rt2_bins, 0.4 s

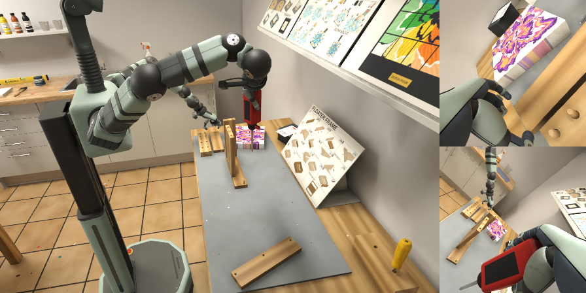R 507 -351 474, 3 14 -99, 35 93 14, 25, tips -17 18 97, 18 51 103, 6 61 105, -12 61 102. L 567 321 54, -1 -1 -100, -98 20 1, 39, tips 12 -4 96, 12 -75 97, 5 -37 63, -8 -34 56. Base. Camera 198 -1071 816, 24 82 -53, 95 -32 -7

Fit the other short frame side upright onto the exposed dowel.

0 128 128 128 128 128 128 223 128 128 128 128 128 128 128 128 128 128 128 128 135 130 110 128 128 133 119 128 128 128 128 128 128 128 128 128 128 128 128 128 128 128
